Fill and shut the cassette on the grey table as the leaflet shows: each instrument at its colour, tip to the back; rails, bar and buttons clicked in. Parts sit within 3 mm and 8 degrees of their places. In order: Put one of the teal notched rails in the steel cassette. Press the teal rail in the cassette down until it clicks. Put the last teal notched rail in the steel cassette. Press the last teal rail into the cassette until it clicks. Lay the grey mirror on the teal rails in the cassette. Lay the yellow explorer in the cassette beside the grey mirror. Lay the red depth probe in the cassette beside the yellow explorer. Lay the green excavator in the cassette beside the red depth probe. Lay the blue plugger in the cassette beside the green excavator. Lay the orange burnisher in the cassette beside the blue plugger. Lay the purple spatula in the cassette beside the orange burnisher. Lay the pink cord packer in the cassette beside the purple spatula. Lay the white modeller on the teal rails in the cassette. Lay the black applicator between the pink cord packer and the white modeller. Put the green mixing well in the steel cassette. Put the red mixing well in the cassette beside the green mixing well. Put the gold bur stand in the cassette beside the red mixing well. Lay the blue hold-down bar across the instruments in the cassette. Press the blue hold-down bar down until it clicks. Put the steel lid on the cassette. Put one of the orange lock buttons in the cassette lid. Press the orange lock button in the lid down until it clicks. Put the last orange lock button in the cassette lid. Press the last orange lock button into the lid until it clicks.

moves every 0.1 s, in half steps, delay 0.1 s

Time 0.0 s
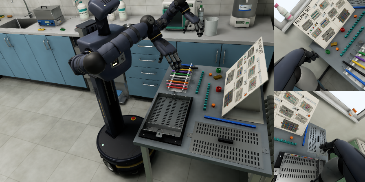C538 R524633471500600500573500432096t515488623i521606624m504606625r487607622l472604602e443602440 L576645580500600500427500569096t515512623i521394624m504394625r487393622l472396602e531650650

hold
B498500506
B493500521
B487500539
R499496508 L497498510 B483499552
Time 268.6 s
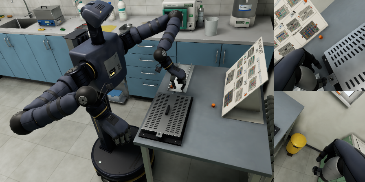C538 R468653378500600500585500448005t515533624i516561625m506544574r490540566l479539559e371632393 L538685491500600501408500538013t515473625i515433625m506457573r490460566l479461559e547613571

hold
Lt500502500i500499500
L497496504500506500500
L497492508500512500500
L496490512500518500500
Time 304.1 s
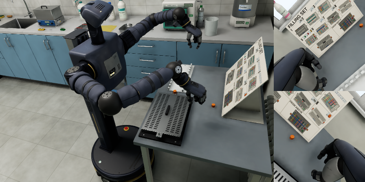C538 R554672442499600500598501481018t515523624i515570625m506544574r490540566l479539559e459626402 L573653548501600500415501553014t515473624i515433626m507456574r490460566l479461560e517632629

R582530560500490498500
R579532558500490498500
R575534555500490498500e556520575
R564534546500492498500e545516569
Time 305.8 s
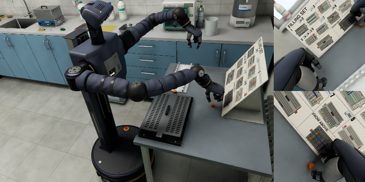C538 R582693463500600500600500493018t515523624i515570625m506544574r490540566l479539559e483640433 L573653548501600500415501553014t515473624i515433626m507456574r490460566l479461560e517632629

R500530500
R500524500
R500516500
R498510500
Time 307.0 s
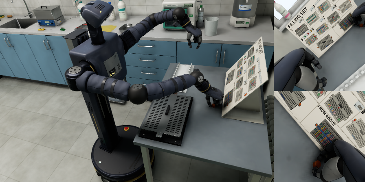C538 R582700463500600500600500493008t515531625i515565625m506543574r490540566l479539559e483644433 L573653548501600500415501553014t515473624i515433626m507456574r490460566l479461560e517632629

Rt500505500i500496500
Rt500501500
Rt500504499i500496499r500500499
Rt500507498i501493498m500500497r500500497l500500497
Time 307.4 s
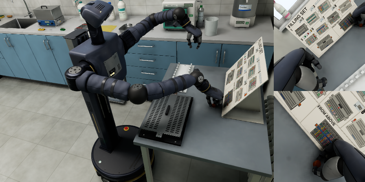C538 R582700463500600500600500493006t515532625i515563626m506543574r490540566l479539559e483644433 L572653548501600500415501553014t515473624i515433626m507456574r490460566l479461560e517632629

hold
Rt500509498i501492498m500500497r500500497
Rm500500497r500500497l501500498
Rt501508498m500500497r500500497l501501498
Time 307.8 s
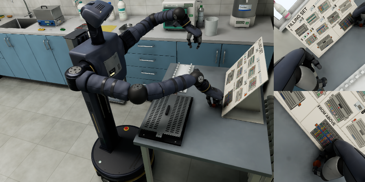C538 R582700463500600500600500493005t515533625i515562625m506544571r490540563l479539557e483644433 L573653548501600500415501553014t515473624i515433626m507456574r490460566l479461560e517632629

Rm500500497r500500497l501501498
R500498500m500500497r500501497l500500498
R500486500
R500470500m500500497l500501498
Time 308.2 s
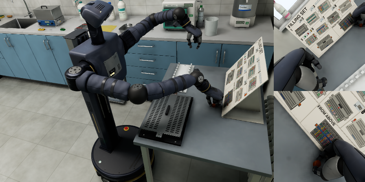C538 R582699463500600500600500493005t515534625i515563625m506544567r491541559l479540554e483643433 L573653548501600500415501553014t515473624i515433626m507456574r490460566l479461560e517632629

R500454500
R496446497m500501498r499501499l500501499e497468492
R483450490e490464474
R467462479502502500500
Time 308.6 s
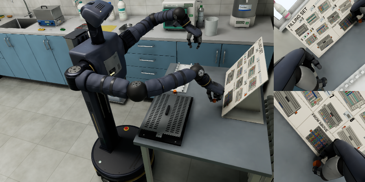C538 R580688462500600500600500493005t515534625i515563625m507545564r490541558l479541553e482637430 L573653548501600500415501553014t515473624i515433626m507456574r490460566l479461560e517632629

R443472463502506500500
R424476451500508500500
R411484445500510502500
R405488442500512502500
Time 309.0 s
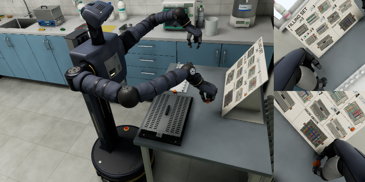C538 R565683453501600500599499487005t515534625i515563625m507545564r490542558l478541552e471633413 L573653548501600500415501553014t515473624i515433626m507456574r490460566l479461560e517633629

R405492442500512500500e424486424
R407494442502510500500e421486432
R405496442502510502500
R405498442500512502500
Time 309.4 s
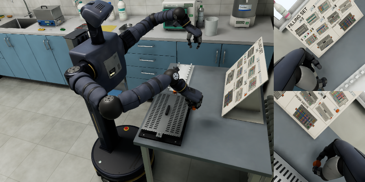C538 R547681442501600500598499480005t515534625i515563625m507545564r490542558l478541552e458631401 L573653548501600500415501553014t515473624i515433626m507456574r490460566l479461560e517632629

R405498442500512502500
R405502442500512502500
R406504440500512502500e404500464
R408506440500510502500e397496469
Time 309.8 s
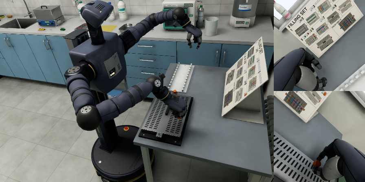C538 R523681427501600500595499470005t515534625i515563625m507545564r490542558l478541552e433632388 L573653548501600500415501553014t515473624i515433626m507456574r490460566l479461560e517632629

R413506445502510502500
R422508452502510502500
R437510463500506502500
R452514471
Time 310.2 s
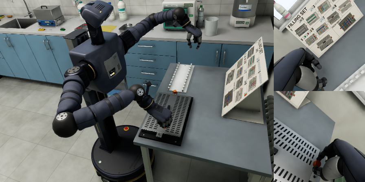C538 R508683417501600500593499464005t515534625i515563625m507545564r490542558l478541552e417632385 L572653548501600500415501553014t515473624i515433626m507456574r490460566l479461560e517632629

R472516482500502502500
R489518492
R498512498
hold
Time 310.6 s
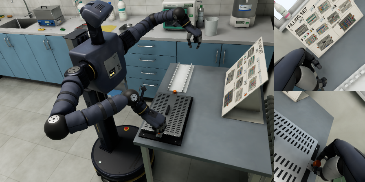C538 R502686414500600500593500463005t515534625i515563625m507545564r490542558l478541552e408634384 L573653548501600500415501553014t515473624i515433626m507456574r490460566l479461560e517632629

hold
hold
R500502502
R502506502
R500508502
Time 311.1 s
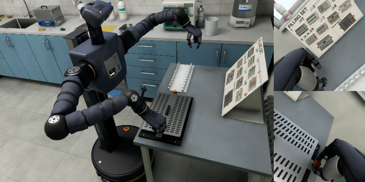C538 R503687414500600500593500463005t515534625i515563625m507545564r490542558l478541552e408634384 L572653548501600500415501553014t515473624i515433626m507456574r490460566l479461560e517632629

R500506500
R500506500
R500506500
R500504500
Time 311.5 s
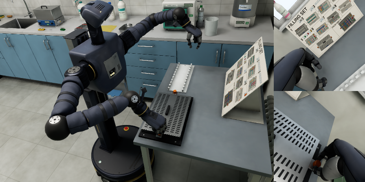C538 R503688414500600500593500463005t515534625i515563625m507545564r490542558l478541552e408635384 L572653548501600500415501553014t515473624i515433626m507456574r490460566l479461560e517632629

R500502500
hold
hold
R500504500
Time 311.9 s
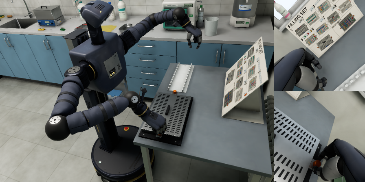C538 R503689414500600500593500463005t515534625i515562625m507545564r490542558l478541552e409635384 L572653548501600500415501553014t515473624i515433626m507456574r490460566l479461560e517632629

R500506500
R500506500
R500502500
Rt499508498r500501499
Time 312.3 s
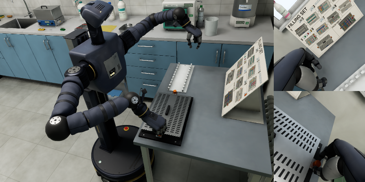C538 R503690414500600500593500463005t515534625i515562625m507545564r490542558l478541552e409636384 L572653548501600500415501553014t515473624i515433626m507456574r490460566l479461560e517632629

hold
Rt499506498i501494498r500501500
Rt500502499i500498499r500499500
Rt501499500i500501500
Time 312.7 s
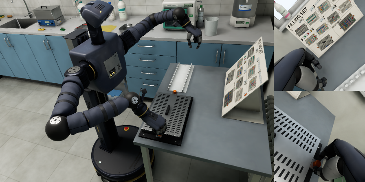C538 R503690414500600500593500463006t515533625i515563625m507545564r490542557l478541552e409636384 L572653548501600500415501553014t515473624i515433626m507456574r490460566l479461560e517632629

Rt501498500i500502500
Rt501497500i500503500
Rt500496500i500504500
Rt500495500m500500502r500499504l500498502
